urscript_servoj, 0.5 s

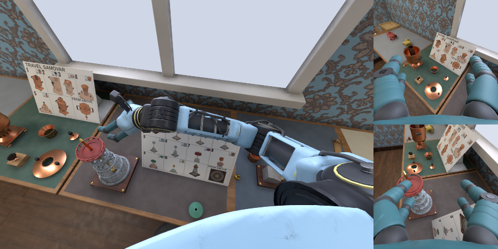R joints 43 20 -59 120 25 -65 119, 466 102 343, 57 63 -53, 75 -66 1, 84, tips 19 -50 131, 19 50 131, -19 50 131, -19 -50 131. L joints -10 51 51 127 56 -73 102, 470 501 509, 91 16 -38, 17 -99 0, 112, tips 19 66 131, 19 -66 131, -19 -66 131, -19 66 131. Torso joints 792. Base. Head -18 54. Camera 122 -21 722, 56 -18 -81, -31 -95 0
servoj([0.7524, 0.3530, -1.0379, 2.0944, 0.4438, -1.1421, 2.0744]) # right
rq_move(64) # right
set_thumb([0.019, -0.050, 0.131]) # right
set_index([0.019, 0.050, 0.131]) # right
set_middle([-0.019, 0.050, 0.131]) # right
set_ring([-0.019, -0.050, 0.131]) # right
servoj([-0.1672, 0.8980, 0.8883, 2.2180, 0.9719, -1.2818, 1.7767]) # left
rq_move(0) # left
set_thumb([0.019, 0.066, 0.131]) # left
set_index([0.019, -0.066, 0.131]) # left
set_middle([-0.019, -0.066, 0.131]) # left
set_ring([-0.019, 0.066, 0.131]) # left
set_torso([0.792])
set_base([0.000, 0.000, 0.0000])
set_head([-0.3150, 0.9426])

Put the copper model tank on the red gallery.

servoj([0.6860, 0.5437, -0.8497, 2.3142, 0.3172, -1.5819, 2.3924]) # right
rq_move(85) # right
set_thumb([0.019, -0.046, 0.131]) # right
set_index([0.019, 0.046, 0.131]) # right
set_middle([-0.019, 0.046, 0.131]) # right
set_ring([-0.019, -0.046, 0.131]) # right
servoj([-0.1683, 0.8970, 0.8874, 2.2179, 0.9699, -1.2809, 1.7767]) # left
set_head([-0.3151, 0.9411])
